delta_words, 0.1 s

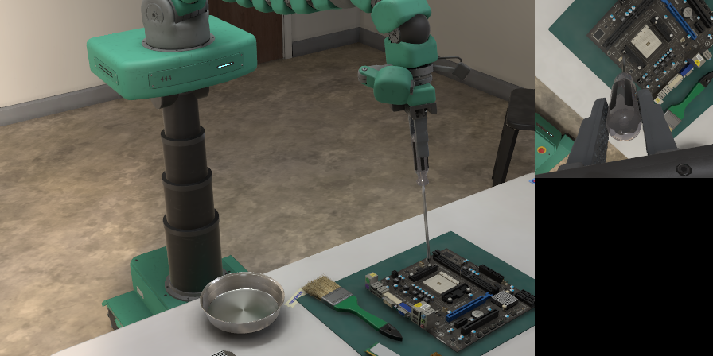R 255 599 1239, 12 98 -15, 5 -16 -99, 27. Camera 846, -2 46 89, 100 4 0

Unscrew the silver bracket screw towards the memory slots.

R down 1 near 1 tipaway 0 close 27
